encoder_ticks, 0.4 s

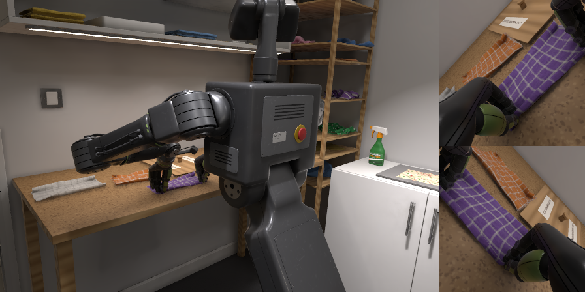R joints 24 32 -35 115 24 -79 29, 467 -147 15, 1 0 -100, 97 26 1, 0, tips 14 44 124, 21 51 126, 2 49 125, -13 47 122, -28 48 110. L joints 63 31 -88 110 29 -73 72, 465 40 15, 1 -1 -100, -97 24 -1, 0, tips 13 -44 124, 17 -57 126, 4 -53 125, -13 -48 122, -28 -50 110. Torso joints 462. Base. Camera -551 645 453, 74 -64 -22, -65 -76 3
2318,2413,1648,3355,2323,1150,2380,0,14,44,124,21,51,126,2,49,125,-13,47,122,-28,48,110,2768,2398,1050,3297,2380,1221,2866,0,13,-44,124,17,-57,126,4,-53,125,-13,-48,122,-28,-50,110,462,0,0,2048

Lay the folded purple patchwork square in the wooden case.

2332,2412,1651,3360,2331,1128,2378,0,19,77,106,19,30,116,5,39,120,-13,47,122,-28,48,110,2778,2401,1059,3302,2399,1209,2858,0,20,-77,106,19,-37,117,5,-42,120,-13,-47,122,-28,-50,110,461,0,0,2048
